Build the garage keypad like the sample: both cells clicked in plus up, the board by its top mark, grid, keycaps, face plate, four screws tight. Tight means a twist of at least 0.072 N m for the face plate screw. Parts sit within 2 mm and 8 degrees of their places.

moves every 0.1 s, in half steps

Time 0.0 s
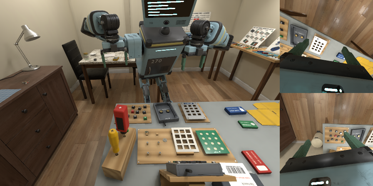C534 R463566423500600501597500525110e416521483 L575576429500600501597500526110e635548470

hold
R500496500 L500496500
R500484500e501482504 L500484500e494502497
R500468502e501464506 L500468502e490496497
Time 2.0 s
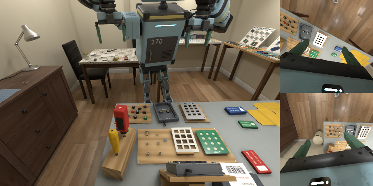C534 R463534423500600502597500525110e421480487 L575544429500600502597500525110e627520477

hold
hold
hold
B504499496
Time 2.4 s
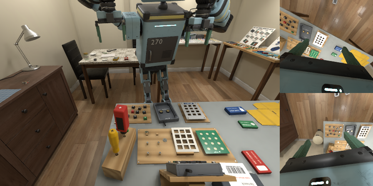C534 R463533423500600501597500525110e421480487 L575543430500600501597500525110e627519477

B514497489
B525493480
B536490471
B545487463
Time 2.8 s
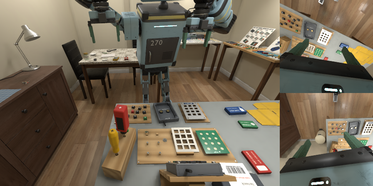C534 R454533416500600500598500518110e417480484 L567543415500600501598500519110e623519462

B553485457
B558483452
B562482449
B563481448
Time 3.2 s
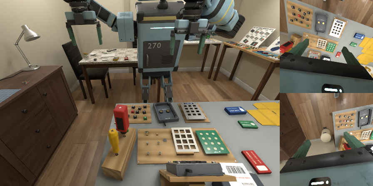C534 R434533403500600501600500504110e408480476 L545543385500600501600500504110e608519425

B562481449
B559483451
B554484455
B547486460
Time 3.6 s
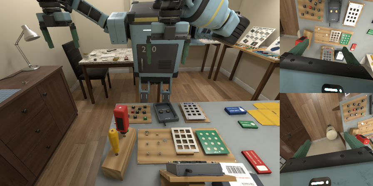C534 R413533393501600501599499489110e397480469 L520543359500600501599500490110e588519389

B539489468
B529492476
B518495485
hold
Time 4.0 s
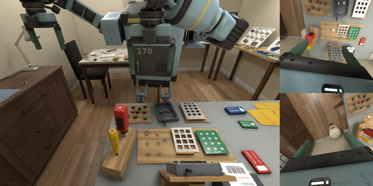C534 R402534389501600501599499483110e391480466 L507543349501600501599499483110e575519371

hold
hold
hold
hold
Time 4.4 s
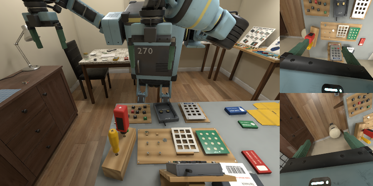C534 R403533390500600500599500483110e391480466 L508543350500600501599500483110e575519372

hold
hold
hold
hold
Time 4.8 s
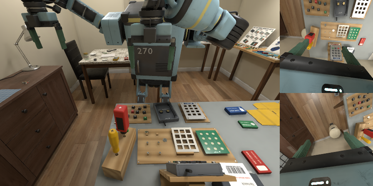C534 R403533390500600501599500483110e391480466 L508543350500600501599500483110e575519371

hold
L504524499500512500460e516500498
L512550498500524500460e535498499
L519576495500536500460e545500498
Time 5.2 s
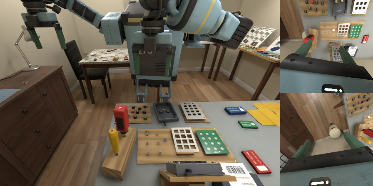C534 R403533390501600500599500483110e391480466 L510550349501600500596500472083e578519371

L523592493500544500460e547514498
L525604493500548500460e541540496
L525602493500550500471e535550499
L525604493500550500500e532554502
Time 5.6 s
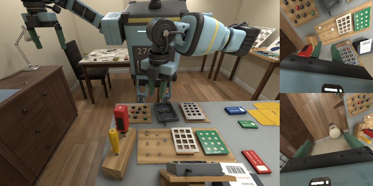C534 R403533390501600501599500483110e391480466 L515572348501600501579500439032e587526370

L525602493500550500500e528552504
L525604493500550500500e525552506
L523602493500550500500e523554507
L523602493498550502500e521558511
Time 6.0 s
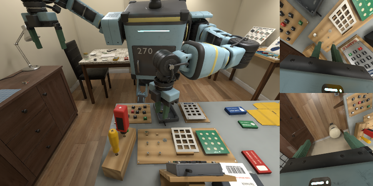C534 R403533390500600501599500483110e391480466 L520595347500600501551500414032e593538372

L525606493500548500500
L525598493500546500500
L521594495498544500500
L515578496498532500500
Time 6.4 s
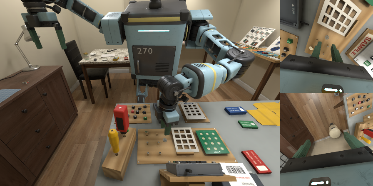C534 R403533390500600501599500483110e391480466 L525616346500600500519500402032e596549374

L510562497500518500500
L504548499500510502500
L502540498
L500524498
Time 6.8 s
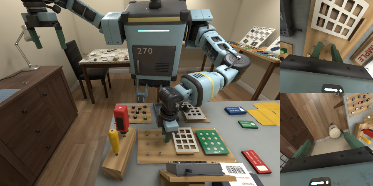C534 R403533390500600501599500483110e391480466 L526626345500600500513500401032e595554376

hold
hold
hold
hold
L500508502500500498494
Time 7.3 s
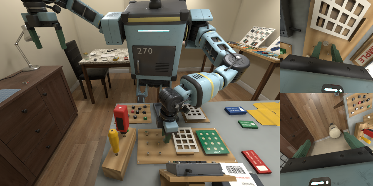C534 R403533390500600501599500483110e391480466 L526627345500600500513500401030e595555376

L499514504
L497518504
L500516500e498502500
L500510500
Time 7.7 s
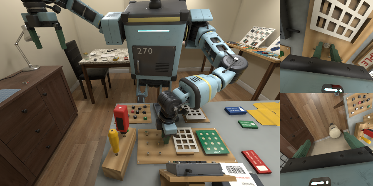C534 R403533390500600501599500483110e391480466 L526631346501600500513500401026e594556376

hold
hold
L500500500500500500490
hold
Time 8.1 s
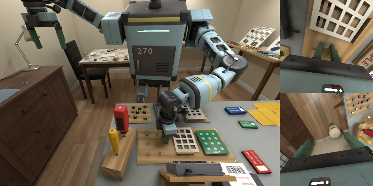C534 R403533390500600501599500483110e391480466 L526631346501600500513500401020e594556376

hold
hold
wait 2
L500474500
L501448504
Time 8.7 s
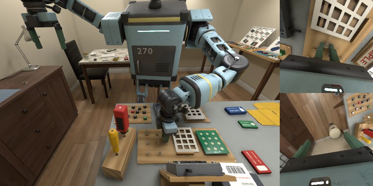C534 R403533390500600501599500483110e391480466 L526627346500600500513500401019e594555376

L509438534
L517448569
L524468592e553488507
L526490605e551498513
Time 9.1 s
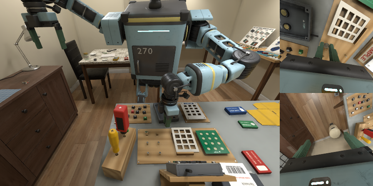C534 R403533390501600501599500483110e391480466 L530618361500600500513499401019e603551376

L527502611e544508516
L527502613e540510518
L529502613502502500500e534514517
L526502607e526516514
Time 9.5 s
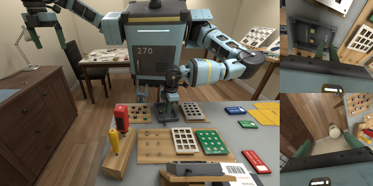C534 R403533390501600501599500483110e391480466 L536618385500600499513499401019e612553380

L522516588e516522512
L516526563e508522513
L509536536
L504538515
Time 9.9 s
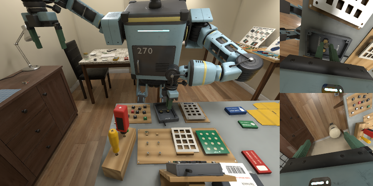C534 R403533390501600500599500483110e391480466 L539624397500600500513500401019e614557383

L501526504
hold
hold
hold
L498508500
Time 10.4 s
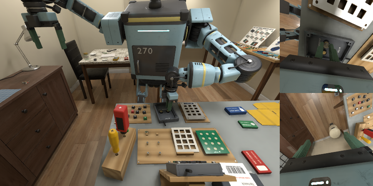C534 R403533390500600501599500483110e391480466 L539626397500600500512500401019e614559383

L498514500
L500512500
L500506500
L500504500
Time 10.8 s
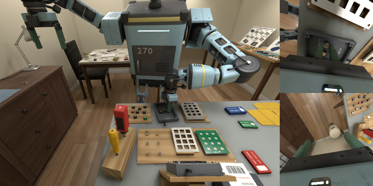C534 R403533390500600501599500483110e391480466 L539628397500600500512500401019e614560384

L500504500
hold
L500502500
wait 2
L500502500500498500505
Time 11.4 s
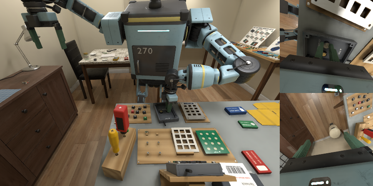C534 R403533390500600501599500483110e391480466 L539629397500600500512500401019e614561384

hold
hold
hold
L500496500
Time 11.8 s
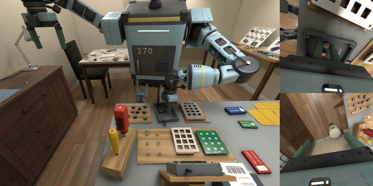C534 R403533390500600501599500483110e391480466 L539629397500600500513500401024e614561384

L500490500
L500490500500500500476
L500494500
hold
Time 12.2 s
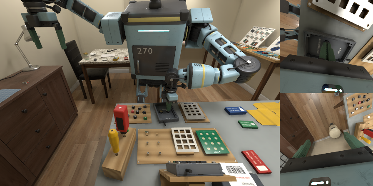C534 R403533390500600501599500483110e391480466 L539627397500600500513500401000e614560384

hold
L500504500
L500512500
L500516500
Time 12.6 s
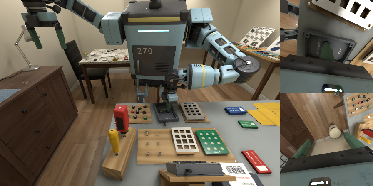C534 R403533390500600501599500483110e391480466 L539628397500600500513500401000e614561384

L500518500
L500520500
hold
L500512500
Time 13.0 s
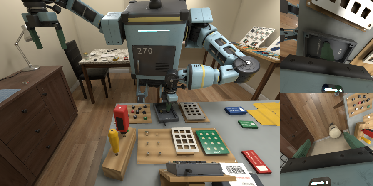C534 R403533390500600501599500483110e391480466 L539628397500600500513500401000e614561384

L500498500
L500490500
hold
hold
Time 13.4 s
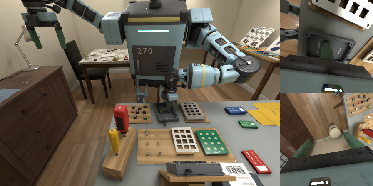C534 R403533390500600501599500483110e391480466 L539627397500600500513500401000e614561384

hold
hold
L500474500
L497450495500508498532
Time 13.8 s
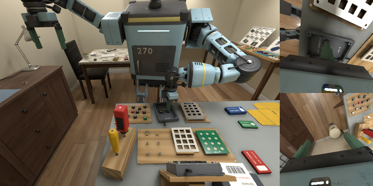C534 R403533390500600501599500483110e391480466 L539623397500600500513500401000e614560384

L472454466491544491500e453458463
L446472436482582481500
L433484418479598477500
L431492418479600475500
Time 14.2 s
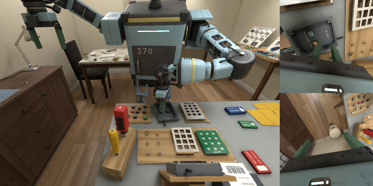C534 R403533390500600501599500483110e391480466 L527618383509598485454491412032e599550375

L432498420479600475500
L432498420479600477500e423454485
L430498422481598479500e435454489
L432502426481594479500
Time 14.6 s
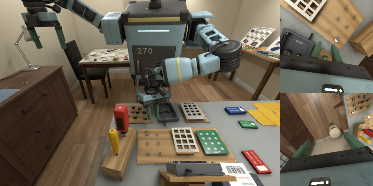C534 R403533390500600501599500483110e391480466 L512618366507593464406494467032e582541372

L447516442484574484500
L463528461489550490500
L481540479495528495500
L493542493498512500500
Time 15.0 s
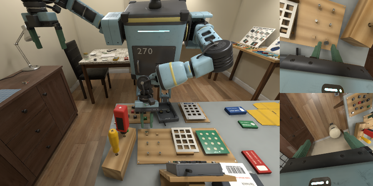C534 R403533390500600501599500483110e391480466 L505624359500590457400501500032e575541372

L498526498
hold
L500502502500500500500
hold
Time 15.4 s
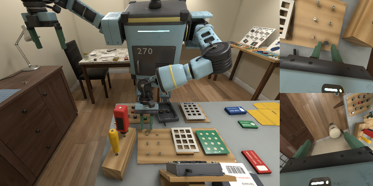C534 R403533390500600501599500483110e391480466 L505626359500590457400500501032e574543372

L500502500500500500494
L501506496500502500500
L501512492
L501514492500502500500
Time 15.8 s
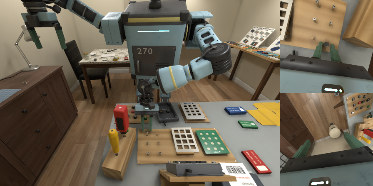C534 R403533390500600501599500483110e391480466 L505628358499590457400500502026e574543373

L501512492
L501508496
hold
hold
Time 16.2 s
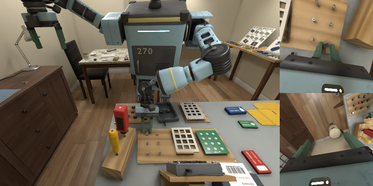C534 R403533390500600501599500483110e391480466 L505630357499590457400500502026e574544373

L500500500498500500490
hold
L500500500500500500500
hold
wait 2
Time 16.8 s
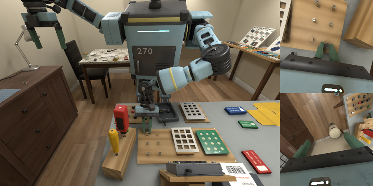C534 R403533390500600501599500483110e391480466 L505630357499590456400500502019e574544373

L500478500
L501456504502504498500
L513444526507526495500
L527450550514550488500e542440490
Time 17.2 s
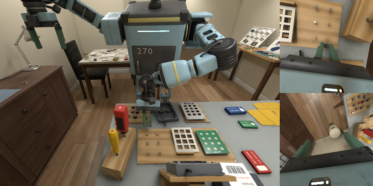C534 R403533390501600501599500483110e391480466 L507620361496591460401503516019e578539371

L539470570519570482500e545442494
L545492581523584479500
L549502585525588479500
L550504588525588479500
